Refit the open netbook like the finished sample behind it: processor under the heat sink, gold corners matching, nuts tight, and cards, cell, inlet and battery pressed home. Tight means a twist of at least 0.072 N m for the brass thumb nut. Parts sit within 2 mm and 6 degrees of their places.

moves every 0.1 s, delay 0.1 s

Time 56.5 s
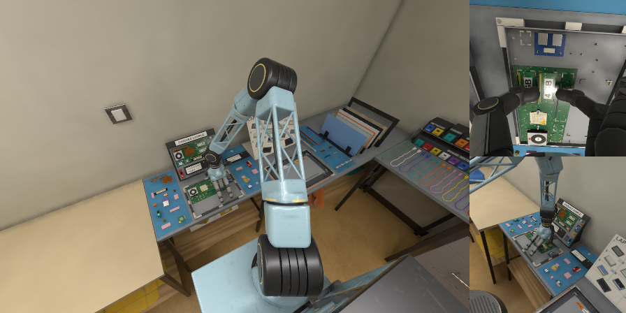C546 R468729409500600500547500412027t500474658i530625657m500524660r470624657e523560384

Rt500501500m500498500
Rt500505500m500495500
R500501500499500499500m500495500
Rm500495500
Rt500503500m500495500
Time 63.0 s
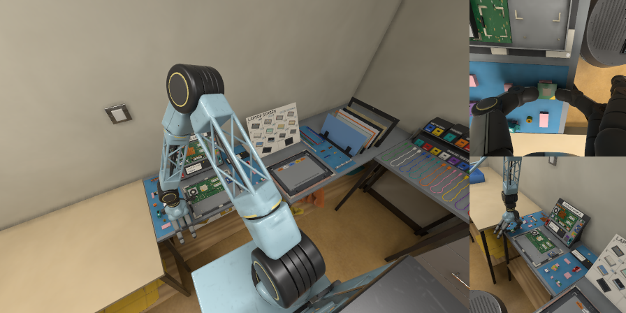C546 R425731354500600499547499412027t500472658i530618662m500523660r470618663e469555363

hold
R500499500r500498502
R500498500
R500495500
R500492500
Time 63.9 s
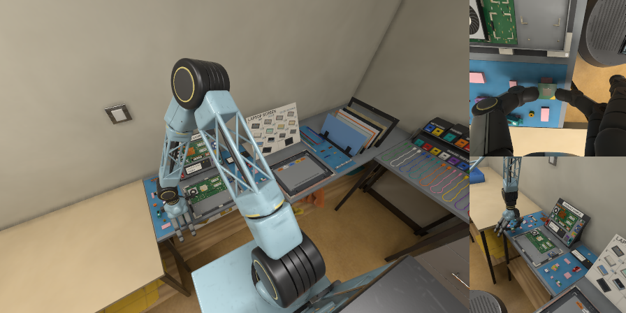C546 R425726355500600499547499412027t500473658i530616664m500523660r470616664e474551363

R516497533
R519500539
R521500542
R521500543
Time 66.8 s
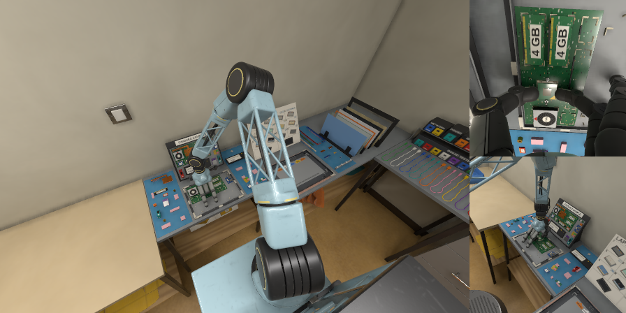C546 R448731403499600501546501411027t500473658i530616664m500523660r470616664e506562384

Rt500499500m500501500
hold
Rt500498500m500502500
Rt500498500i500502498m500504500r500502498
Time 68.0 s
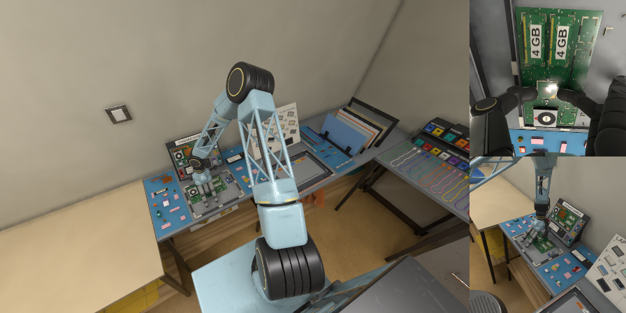C546 R448730403499600501546501411033t500471658i530621660m500526660r470624657e506562384

R501497500
Ri500505496
Ri500504497
Ri500502498
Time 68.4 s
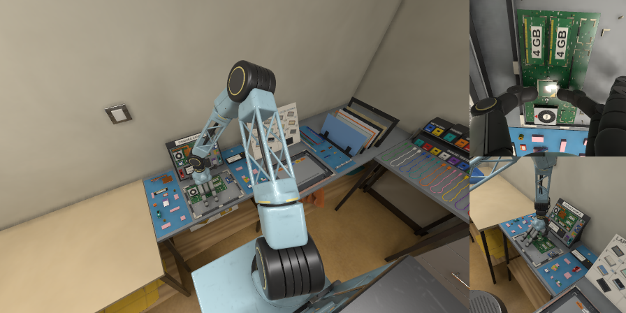C546 R449729403499600501546501411033t500471658i530623658m500526660r470625657e507561383

hold
R499499500t500502500m500498500
R498494499t500505500i500501499m500495500
R495489497t500505500m500495500
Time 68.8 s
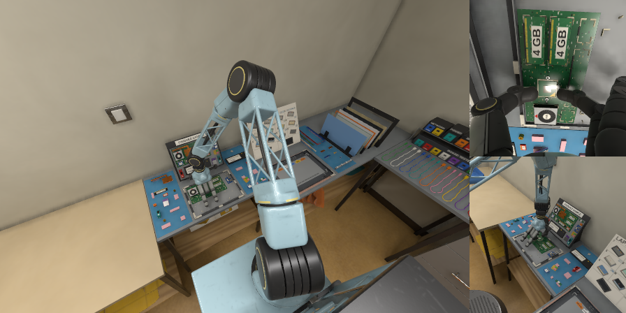C546 R448729403499600501546501411031t500471658i530623659m500526660r470625657e507561383

R486490493t500504500m500495500
R475495488t500503500m500495500
R464499484t500503500e480505498
R459499482499500500500t500503500e475508498
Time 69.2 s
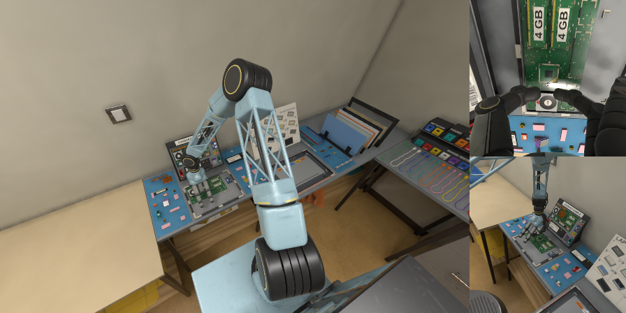C546 R440725399499600501546501411020t500476658i530623659m500519660r470625657e504559381

R456500481t500504500e470507496
R452500479t500502498i500501499m500494497r500498502e467508495
R452500478t500500499i500502498m500499500r500500499
R452499477t500501500i500503497m500501500
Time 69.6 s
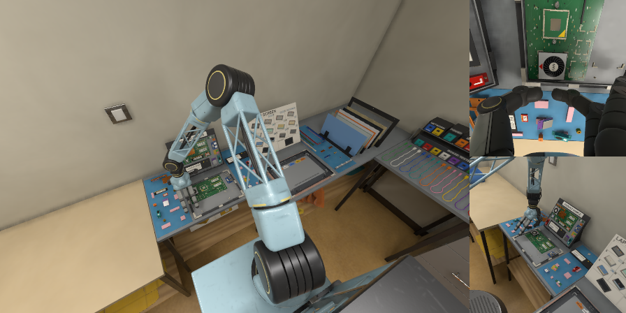C546 R421725391500600500546500411013t500479657i530622659m500515659r470624657e492563380

R452500477
R452500478499499500500r500503497
R456500480r500503497
R460500482r500503497
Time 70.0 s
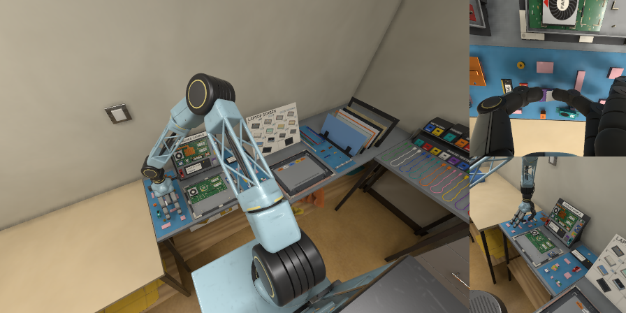C546 R400725381500600499547499412015t500480658i530622659m500518660r470620661e477567377

R466499484
R473500487r500503497
R481500492r500503497
R487499494r500503497
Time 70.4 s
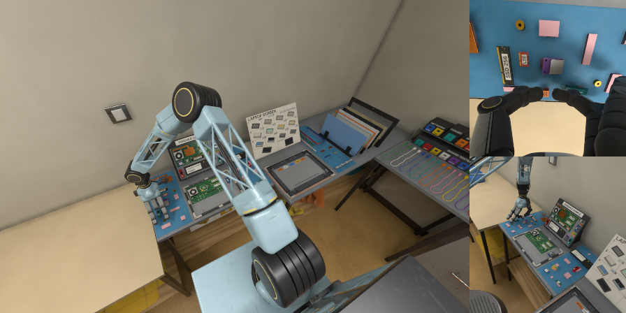C546 R386725375500600499547499412015t500480658i530622659m500518660r470618663e466572373

R494499497r500503497
Rr500504496
hold
R500500500r500506495
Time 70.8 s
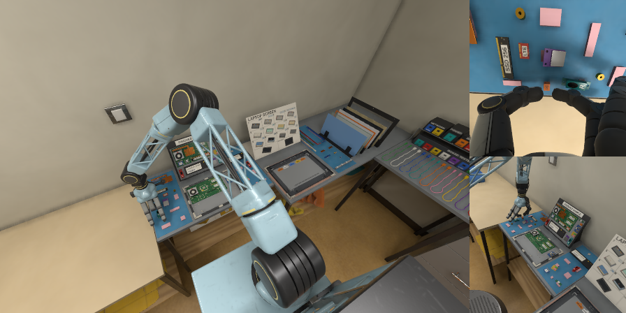C546 R383725374500600499547499412015t500480658i530622659m500518660r470615665e464573372

hold
R500504500
R501508501r500505496
R501509501r500505496
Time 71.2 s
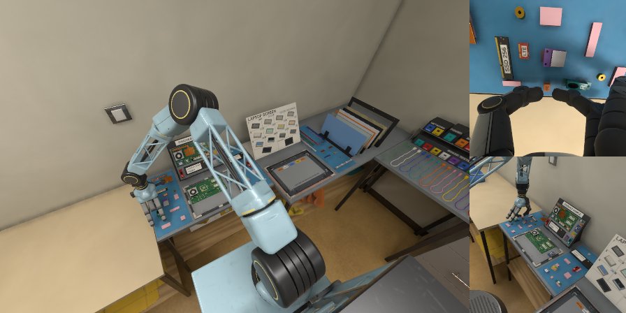C546 R383726374500600499547499412015t500480658i530622659m500518660r470618663e464573372

R500507501r500505496
Rr500504496
Rr500503497
hold
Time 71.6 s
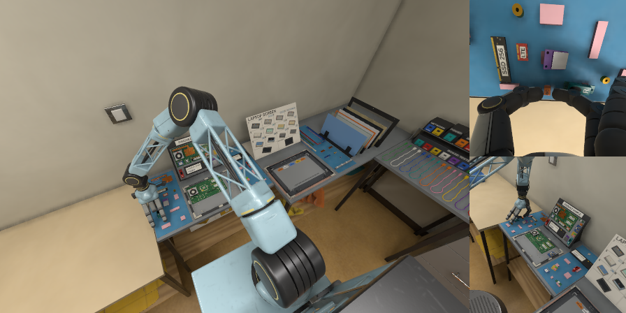C546 R384729374500600499547499412015t500480658i530622659m500518660r470623659e463575373

hold
R500500500t500502500i500503497m500499500
Rt500505500m500495500
hold
R500500499t500504500i500503497m500495500
Rt500504500m500495500
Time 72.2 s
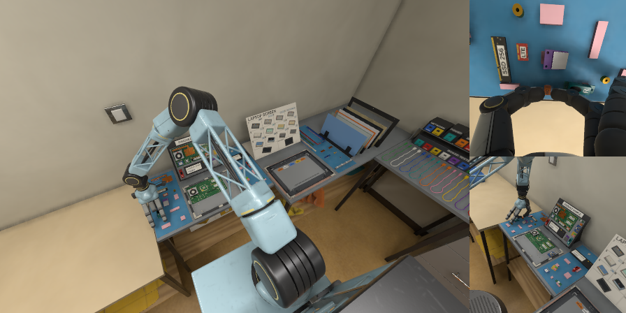C546 R383729374500600499547499412008t500483658i530622660m500514660r470625657e463575373

R500500500t500499500m500499500
Rt500500499i500501499m500498498r500496503
Ri500499500r500493506
Rt500502499i500499501m500497499r500493506
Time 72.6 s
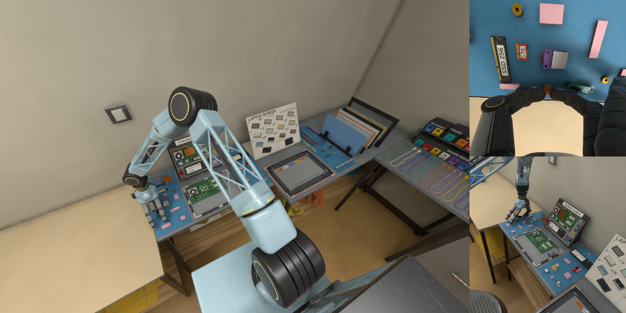C546 R383729374500600499547499412006t500484658i530621661m500513660r470624658e463575373

Rr500494505
Ri500501499r500495504
hold
Rr500497502
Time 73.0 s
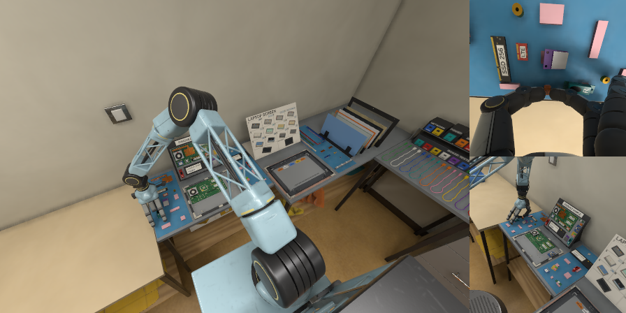C546 R383729374500600499547499412006t500484658i530619662m500513660r470616664e463575373

Ri500498501
R500498500i500497502
R500496500i500496503
R500493500
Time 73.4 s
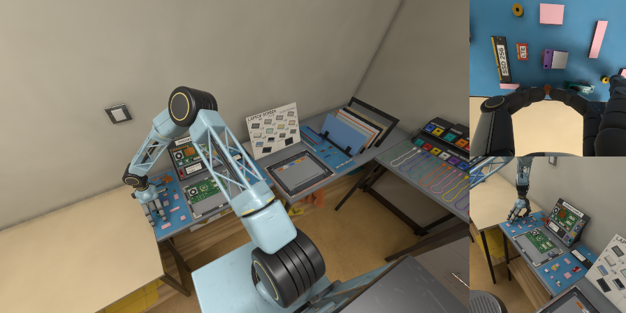C546 R383728374500600499547499412006t500484658i530616664m500513661r470613666e463575373

R501491500
R507489503
R515489508
R525492514
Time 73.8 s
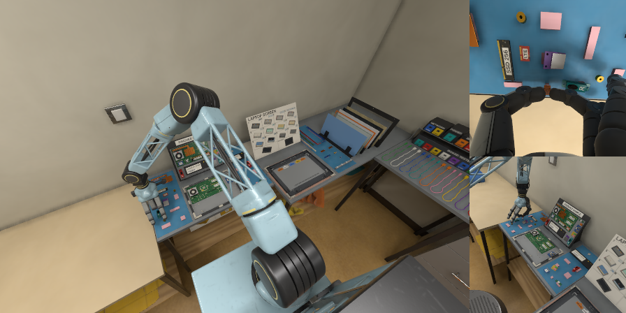C546 R386724375500600499547500412006t500484658i530614666m500513661r470613666e465572373

R534497519
R542500522
R546500525e535493514
R547500526
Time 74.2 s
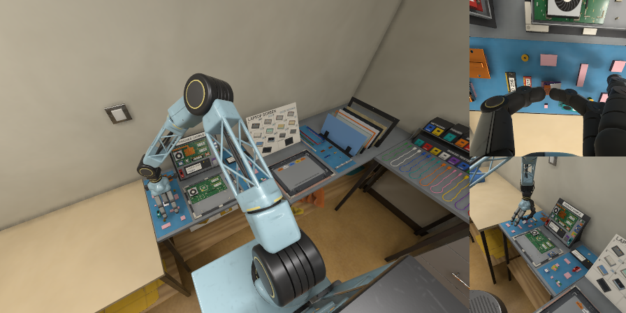C546 R401723384500600500547500412006t500484658i530613666m500513661r470613666e476567376

R548501527
R548500526
R548499526
R549500527500501499500
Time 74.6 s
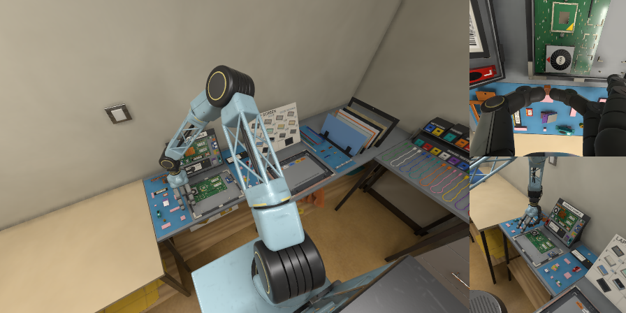C546 R422723395499600499547500412006t500484658i530613666m500513661r470613666e492564381

R549500527
R548500526
R548500526
R548500526
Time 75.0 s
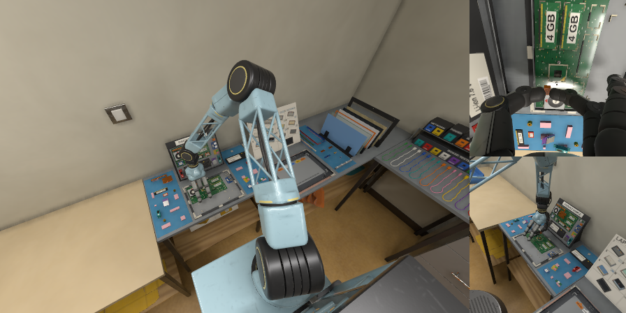C546 R443723406500600499546499411006t500484658i530613666m500513661r470613666e507561383

R547500526
R548499526
R548500526
R545500525
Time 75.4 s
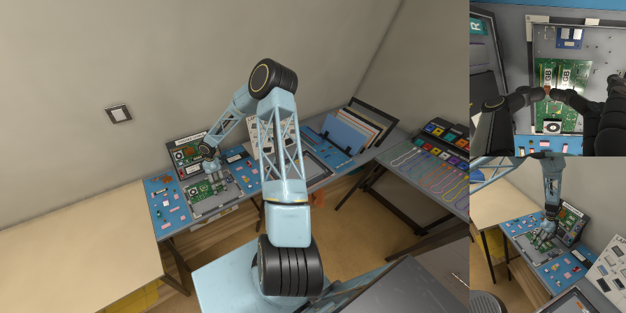C546 R464723418500600499546499411006t500484658i530613666m500513661r470613666e524561385

R540501522e535504501
R533503518
R527507514
R516510509
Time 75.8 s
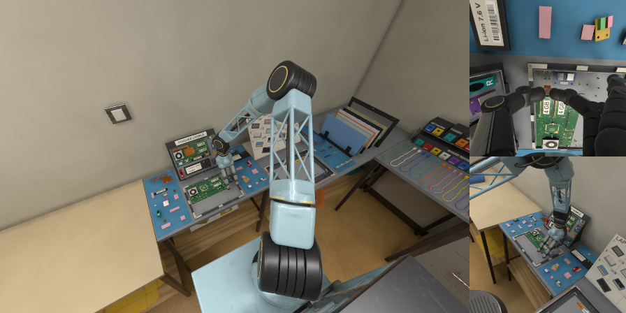C546 R480724427500600499546500411006t500484658i530613666m500513661r470613666e538563386

R506511503
R501507500
R500502500
hold
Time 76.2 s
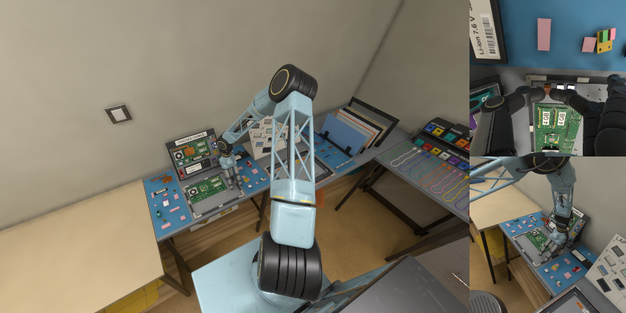C546 R483728428500600499546499411006t500484658i530613666m500513661r470613666e541566387

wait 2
R499500499
R499501500500500501500
R499503500499500502500
R499505500
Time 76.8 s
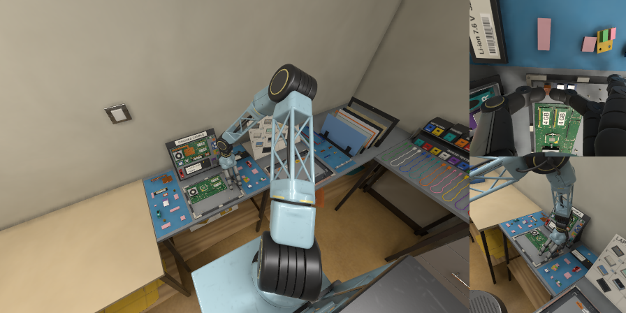C546 R483728428499600499546500411006t500484658i530613666m500513661r470613666e541566387

R500506500
R500504500
hold
hold
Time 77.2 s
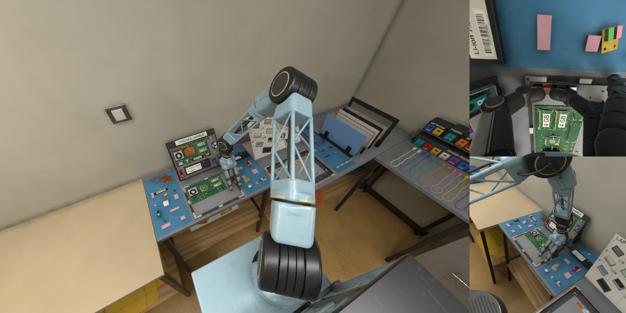C546 R483730428498600498546499411006t500484658i530613666m500513661r470613666e542568388

hold
Rt500501500m500498499
Rt500499500m500499500
Rm500501500
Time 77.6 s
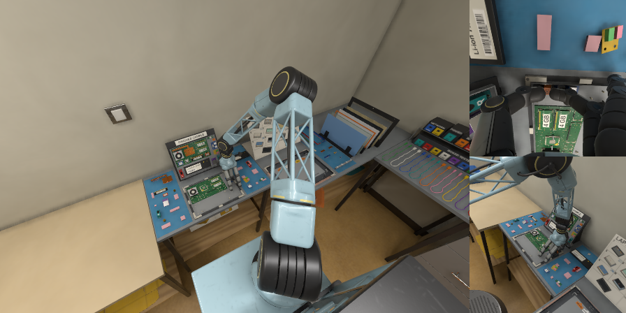C546 R483730428498600498546500411006t500484658i530613666m500513661r470613666e541568388

Rt500499500
Rt500498500i500503498m500504500r500503498
Rt500498500i500507495m500504500r500507495
Ri500508494r500509493
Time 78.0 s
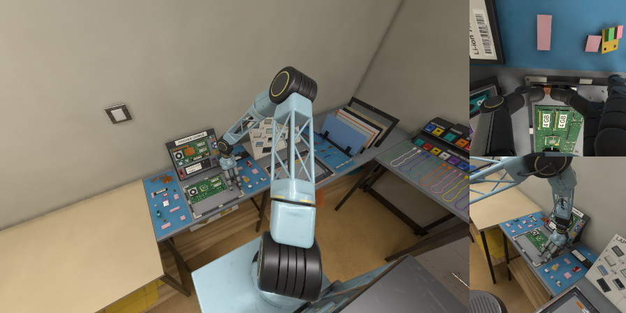C546 R483730428498600499546500411009t500482658i530615665m500515661r470614665e541568388

Ri500506494r500508494
R500499500i500504496
Ri500504496r500503497
R500498500i500505496
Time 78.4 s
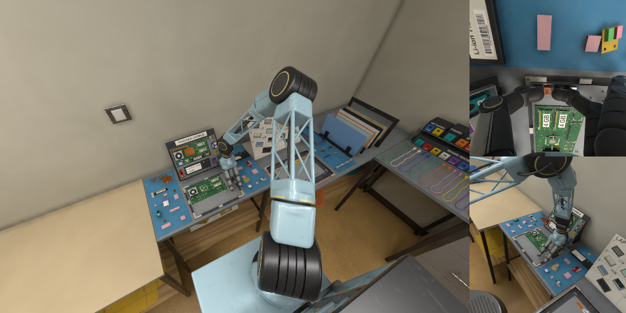C546 R483730428498600499546500411012t500481658i530619662m500517661r470623658e542568388

R500497500
R500497500i500505496r500501499
R500497500i500502498
hold
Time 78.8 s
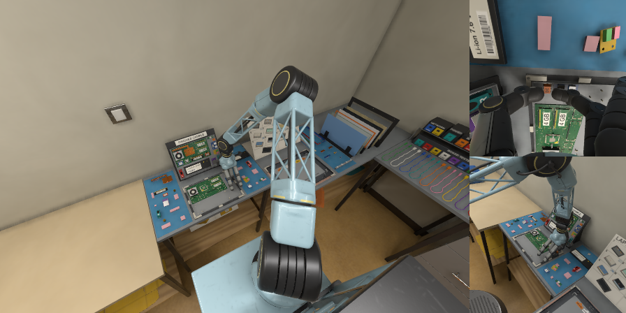C546 R483729428498600499546500411013t500481658i530625657m500517661r470624657e542568388

R500499500i500501499
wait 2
Rt500504500i500502498m500496500
R500500499499500499500t500505500m500494500
R500501499t500505500
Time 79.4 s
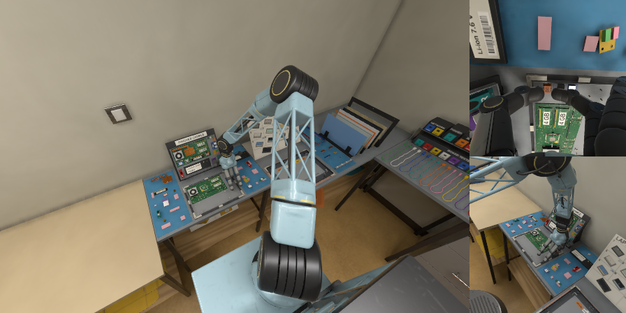C546 R483728428498600498546499411009t500483658i530623659m500515661r470624657e542567388

R500501500500500499500t500504499m500494499
R501502500500500499500t500504499m500494499
R500503500t500504500
R500505500t500504500
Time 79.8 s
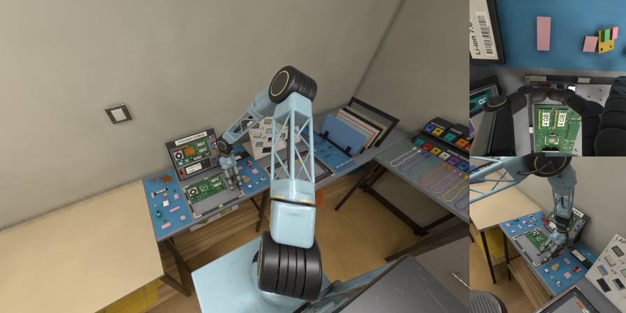C546 R483729428500600498546498411000t500487658i530622659m500508660r470624657e541568388

R500506500t500500499i500502498r500500501
R500508499i500501499r500498502
R500510499t500499500r500497503
R500510499i500501499r500498502
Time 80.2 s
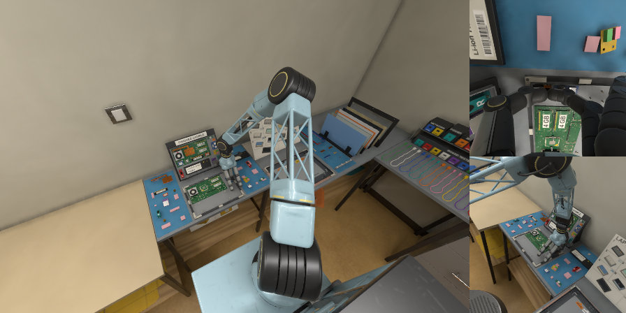C546 R483730428500600498546498411000t500488656i530621660m500508659r470623659e540569389

hold
hold
R500501499t500498502i500503497m500501502
R500495499t500488504i500504496m500512504r500501499
R500490500t500478504i500505496m500524504r500502498
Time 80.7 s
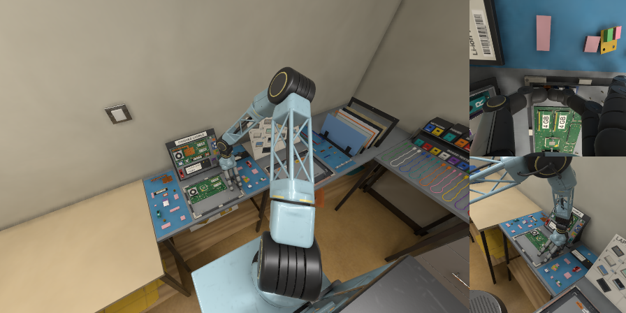C546 R483730428500600498546498411000t500487657i530620661m500508659r470622659e540568388

R500486501t500476503m500526503
R502484504500500499500t500483501m500518501r500504497
R506484511500500498500
R511489523501500497500r500502498
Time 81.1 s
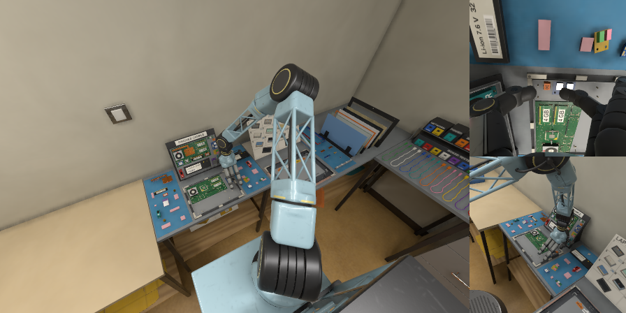C546 R483725429500600498546498411045t500465660i530624658m500533663r470622659e542565386

R516495534502500496500r500501499
R519499542503500495500
R521500546503500494500
R521501546503500494500
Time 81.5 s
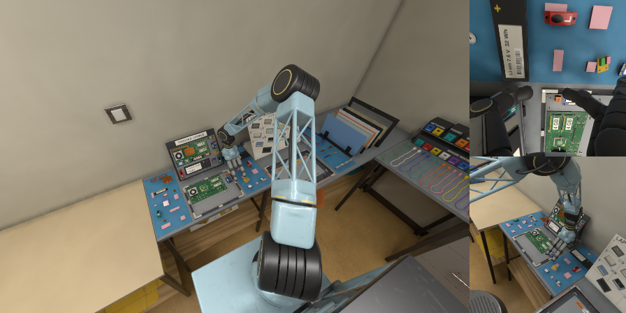C546 R490722442506600500546497411052t500462660i530625657m500536663r470625657e542567387

R518501543503500495500
R515502536503500495500
R512503528503500496500
R507507516
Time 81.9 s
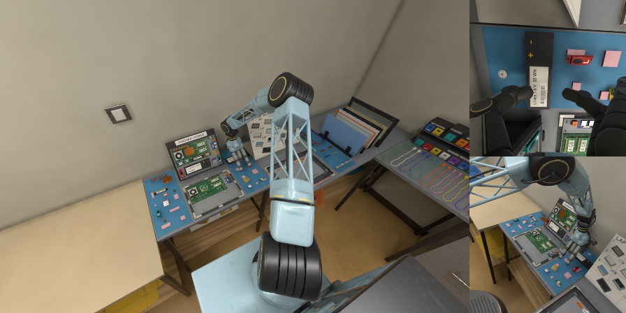C546 R499722461514599503546496411052t500462660i530625657m500536663r470625657e541574391

R504509507501500499500
R501507502501500499500
hold
hold
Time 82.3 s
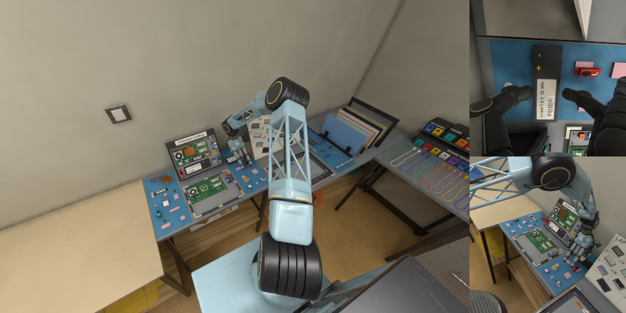C546 R501725465516599504546497411052t500462660i530625657m500536663r470625657e540578393

R501499500
hold
R499504500
R499508500
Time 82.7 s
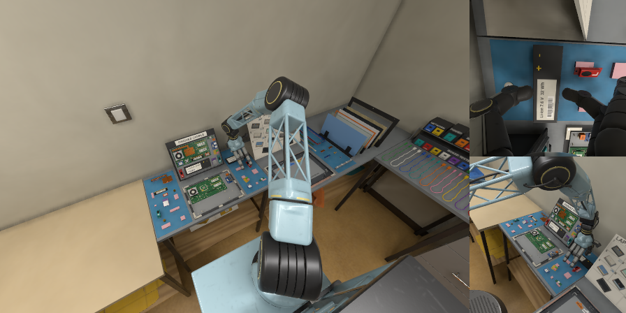C546 R501725465516599505546497411052t500462660i530625657m500536663r470625657e539578393

R499509501
R500506501
R500503500
hold
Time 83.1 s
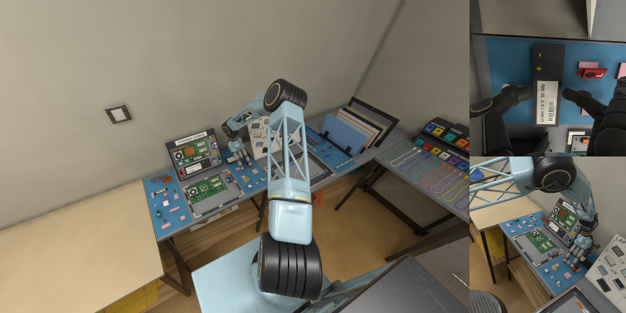C546 R501729466516599505546497411052t500462660i530625657m500536663r470625657e539580394

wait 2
Rt500504498m500497497
Rt500506498m500495497
Rt500505498
Rt500498500m500496499
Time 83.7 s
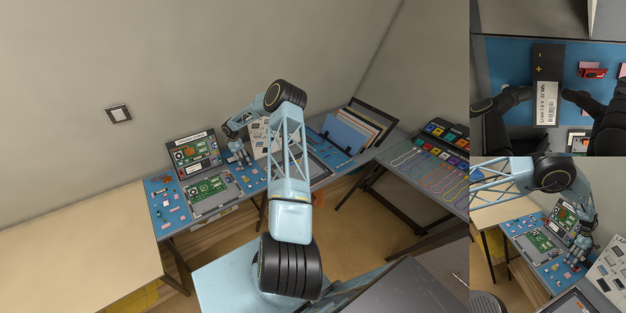C546 R501729466516599505546497411047t500464659i530625657m500534661r470625657e539580394

Rt500499500i500499500m500499499r500499501
Rt500501500i500497503m500496498r500495504
Rt500505500i500493506m500494498r500493506
Rt500504499i500492506m500493498r500492506
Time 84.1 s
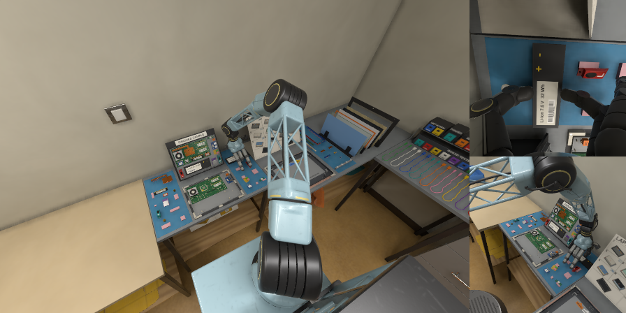C546 R501729466516599505546497411047t500463659i530623658m500533660r470622659e539580394

Rt500505497i500491507m500492497r500492506
Ri500493505r500492506
Ri500497502r500492505
Ri500499501r500492505
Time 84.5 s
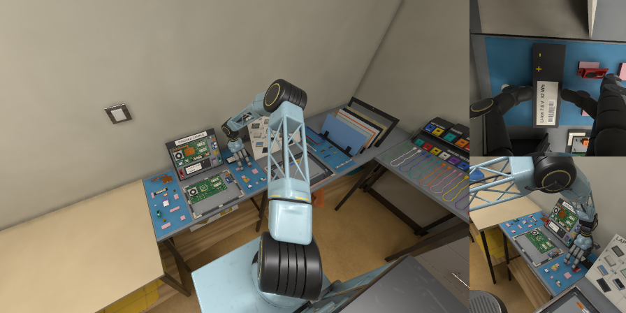C546 R501729466516599505546497411047t500463659i530608670m500533660r470612667e539580394

Rr500492505
Rr500492505
Rr500492505
R499499500r500492505
R499497500
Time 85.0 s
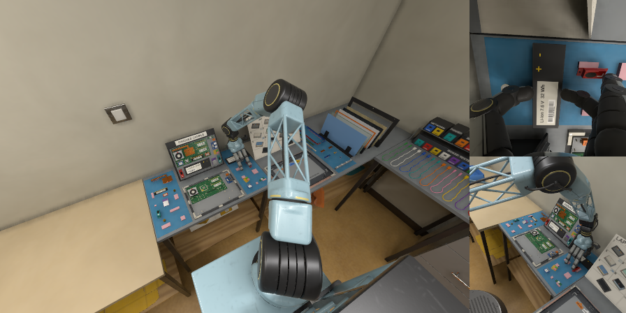C546 R501729465516599505546497411047t500463659i530608670m500533660r470605671e539580394

R500495500501500500500r500494503
R500492501r500496502
R500489497e504492496
R500487490r500496501
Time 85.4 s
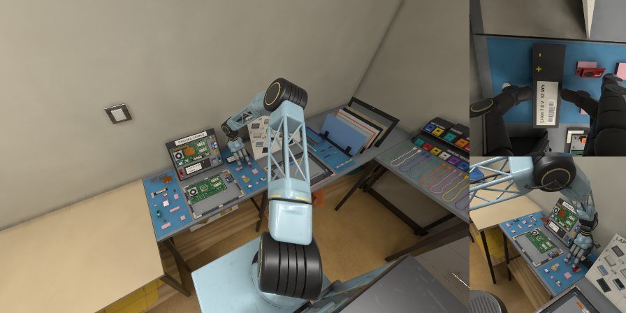C546 R501727466516599505546497411047t500463659i530608670m500533660r470600674e539579394

R501490480
R500494470r500496501
R500498460
R501499453
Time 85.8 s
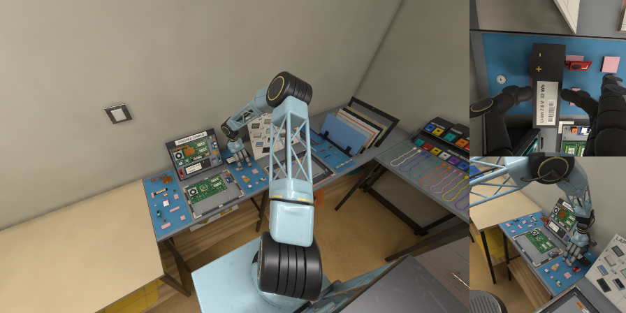C546 R500723457516599506546497411047t500463659i530608670m500533660r470596675e540572390

R498499450
R495499449
R489500450e488481489
R484499451
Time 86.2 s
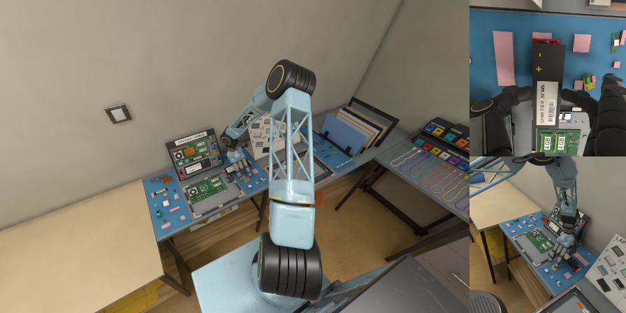C546 R499723436516599506546498411047t500463659i530608670m500533660r470595676e536560384

R480499454
R475500455
R471500457
R470500458
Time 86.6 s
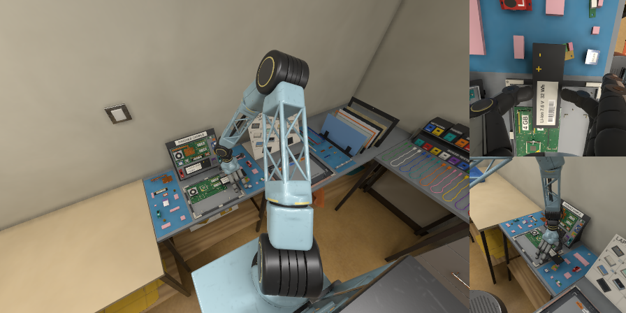C546 R491723416516599506546498411047t500463659i530608670m500533660r470595676e527553380

R469499459
R469499458e473495494
R470499460e475497494
R473500463e473497492
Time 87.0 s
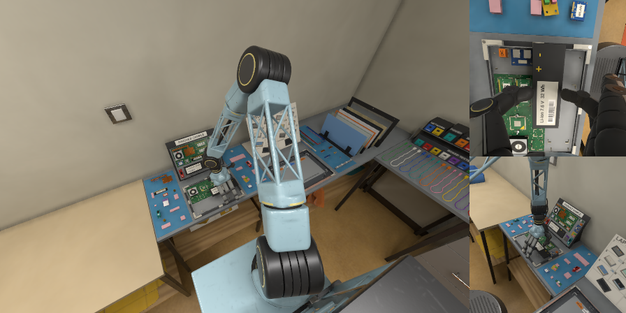C546 R478723397517598506546497411047t500463659i530608670m500533660r470595676e513550376

R477502468
R481505475
R488509483
R495510492
